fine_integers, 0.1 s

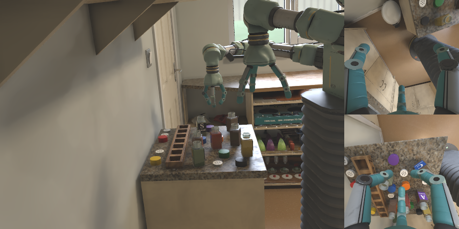R 524 -357 147, 0 0 -100, -71 71 0, 45, tips 0 -30 147, 26 15 147, -26 15 146. L 473 220 316, 0 0 -100, 0 -100 0, 142, tips 0 82 147, 71 -41 147, -71 -41 147. Base. Camera 766 1203 568, -2 -96 -28, -99 5 -10
52394,-35694,14689,-12002,29030,-46,4483,0,-3027,14651,2625,1532,14655,-2646,1535,14644,47310,21965,31624,31415,17,-46,14210,0,8201,14657,7110,-4103,14653,-7109,-4104,14653,0,0,0

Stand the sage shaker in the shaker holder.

52375,-35675,14718,-12009,29032,-41,4508,0,-3056,14616,2686,1545,14653,-2682,1547,14653,47290,21995,31646,31412,10,-54,14210,0,8202,14656,7110,-4104,14652,-7109,-4104,14653,4144,1654,-1
